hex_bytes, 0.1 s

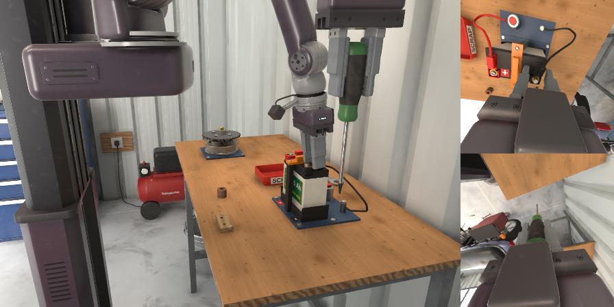R 162 50 442, 0 100 0, 100 0 9, 30. L 189 243 696, 14 99 4, 24 0 -97, 33. Base. Camera 395, 0 31 95, 100 1 0

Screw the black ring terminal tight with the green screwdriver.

800800800800800800FFF80B7FD7F57FD8DA7FFA5F800800800
